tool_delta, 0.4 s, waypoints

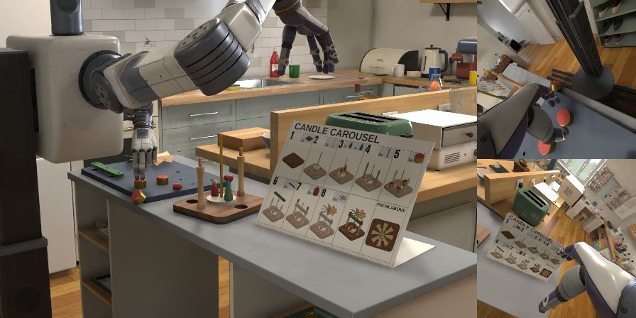R 137 128 1395, 0 100 0, 80 0 60, 96, tips 15 -12 123, 21 106 124, 4 106 125, -13 107 122, -28 104 102. L -306 499 1937, 1 100 1, -13 0 99, 52, tips 15 -13 125, 23 -80 125, 6 -80 125, -10 -40 66, -21 -39 60. Base. Camera 563, 0 23 97, 100 0 0

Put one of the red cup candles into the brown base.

R500500500 L501500519i500500500r500500500l500500500 B500500500
